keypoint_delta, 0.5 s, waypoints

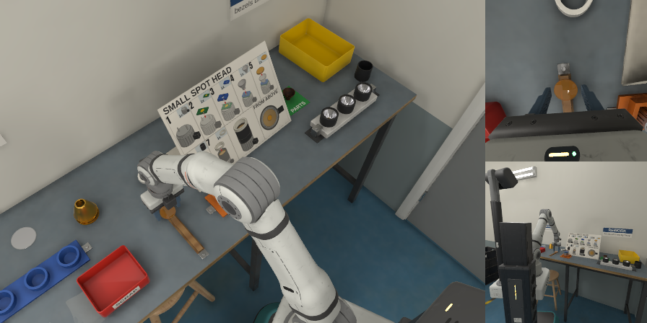R -215 1093 572, 0 100 0, 76 0 65, 59. Base. Camera 1120, 1 83 56, 100 -1 0

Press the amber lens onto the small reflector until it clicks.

R500500500539499533461499466 B500500500
